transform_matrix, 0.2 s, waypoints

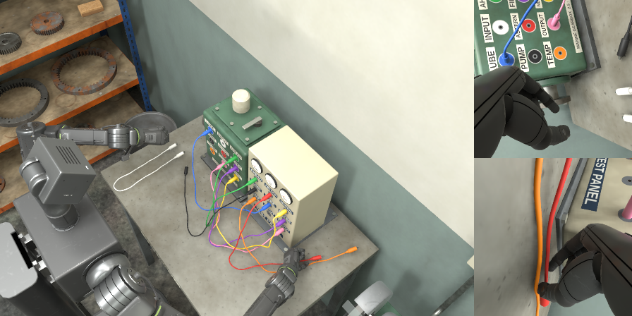R 618 -314 5, 76 -26 -60, 33 95 0, 8, tips 11 25 104, 13 54 105, 6 37 62, -8 34 56, -18 33 50. L 469 317 156, 53 51 -67, -69 72 0, 9, tips 12 -24 104, 13 -55 105, 5 -36 62, -8 -34 56, -18 -33 50. Base. Camera 73 -689 1464, 35 47 -81, 80 -60 -1
right matrix: -0.569 0.326 0.755 0.618 0.195 0.945 -0.261 -0.314 -0.799 -0.001 -0.601 0.005; gripper: 0.008; thumb: 0.011 0.025 0.104; index: 0.013 0.054 0.105; middle: 0.006 0.037 0.062; ring: -0.008 0.034 0.056; little: -0.018 0.033 0.050
left matrix: -0.488 -0.692 0.532 0.469 -0.465 0.722 0.513 0.317 -0.739 0.003 -0.674 0.156; gripper: 0.009; thumb: 0.012 -0.024 0.104; index: 0.013 -0.055 0.105; middle: 0.005 -0.036 0.062; ring: -0.008 -0.034 0.056; little: -0.018 -0.033 0.050
base: 0.000 0.000 0.000

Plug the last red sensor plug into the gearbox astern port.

right matrix: -0.569 0.326 0.755 0.635 0.196 0.945 -0.260 -0.322 -0.799 0.000 -0.602 0.004; gripper: 0.009; thumb: 0.013 0.024 0.105; index: 0.012 0.055 0.105; middle: 0.006 0.036 0.062; ring: -0.008 0.034 0.055
left matrix: -0.490 -0.688 0.536 0.470 -0.459 0.726 0.512 0.317 -0.741 0.005 -0.671 0.156; gripper: 0.010; index: 0.012 -0.055 0.105
